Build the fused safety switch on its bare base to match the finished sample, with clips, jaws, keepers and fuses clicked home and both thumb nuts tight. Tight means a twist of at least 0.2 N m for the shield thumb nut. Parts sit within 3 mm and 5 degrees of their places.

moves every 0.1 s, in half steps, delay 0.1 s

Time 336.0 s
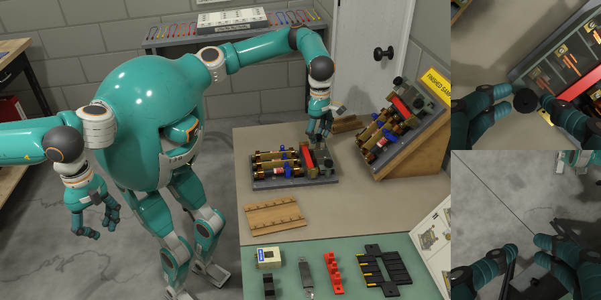C536 R414651392500600500563500578016t500483645i512516646m488516647e341602410 L556674498501600500439500421030t500524645i512477647m488477647e551619572

L500502500500452500500t500495500i500505500m500505500
L500502500500490500500t500501500i500505500m500505500
L500500500500544500500t500501500i500502500m500505500
L500500500500592500500t500498500m500501500
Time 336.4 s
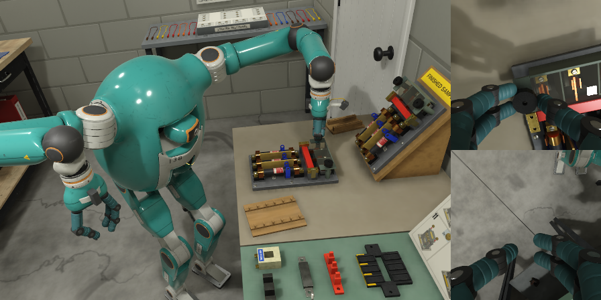C536 R414651392501600500563500578016t500483645i512516646m488516647e341602410 L556674498500600500472500404020t500520646i512482647m488483647e551619572

L500500500500616500500t500492498i500505498m500504498
L500500500500620500500t500487496i500508497m500508497e500500500
L498500501500620500500t500487495i500509497m500509496
L500500500501622502500t500490496i500507498m500508497
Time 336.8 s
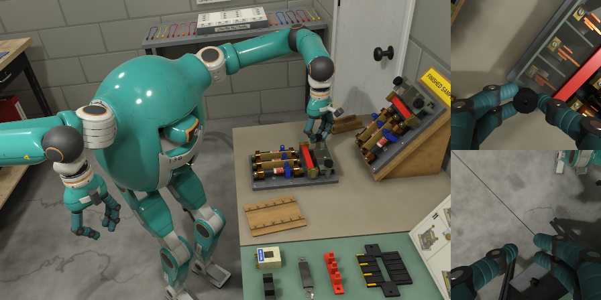C536 R414651392500600500563500578016t500483645i512516646m488516647e341602410 L556674498501600500413501450017t500519646i512484646m488485647e551620572

L501500502501622502500
L501500502500620500500t500490496i500508497e499496503
L501500502500620500500
L501500502501622502500
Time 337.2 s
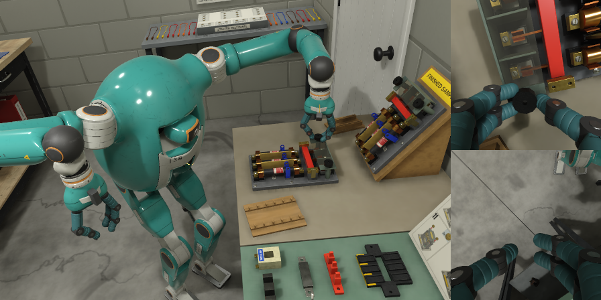C536 R414651392500600500563500578016t500483645i512516646m488516647e341602410 L556674498501600500407501536017t500518645i512484646m488485646e551620573

L501500502501622502500t500489496m500509497
L501500502501620502500t500488495i500509497
L501500502501620502500m500510496
L501500502500622500500t500487495i500510496e499498503
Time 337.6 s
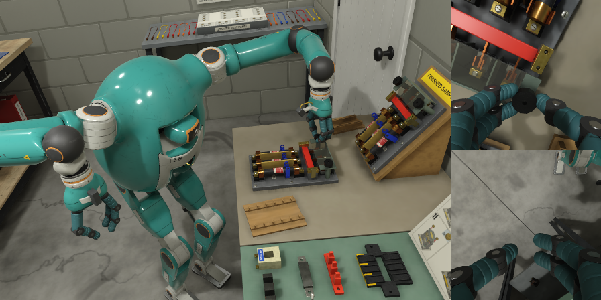C536 R414651392500600500563500578016t500483645i512516646m488516647e341602410 L556674499500600500470500595016t500518645i512484646m488485646e551622573

L501498502500622500500t500486495i500511496m500511496
L501498502501622502500
L500500500501622502500
L500500500500620500500m500512495
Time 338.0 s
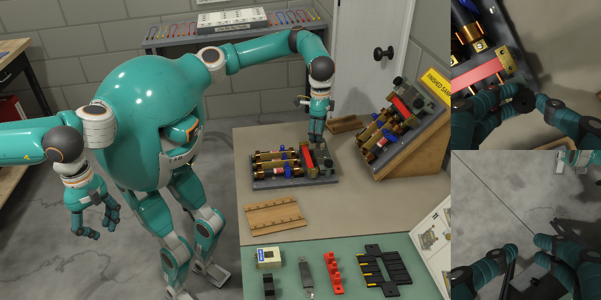C536 R414651392501600500563500578016t500483645i512516646m488516647e341602410 L557674499500600500556500583016t500517645i512484646m488485646e551622573

L500498500500620500500e500498500
L500498500500622500500
L500498500500622500500
L501498502500620500500
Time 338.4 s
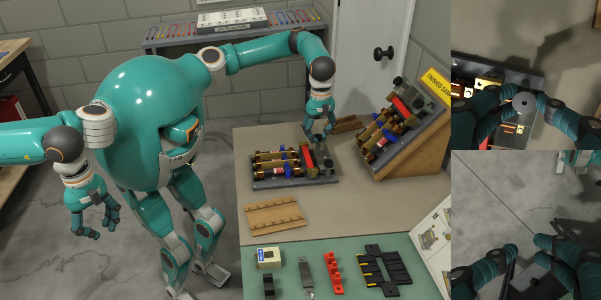C536 R414651392500600500563500578016t500483645i512516646m488516647e341602410 L557674498500600500600500509016t500517645i512484646m488485646e551623572

L501498502500620500500
L500500500500622500500t500490496i500508497m500509497e501502497
L500498500500620500500t500496499i500503499m500503499
L501498502500612500500t500501500i500499500m500499500
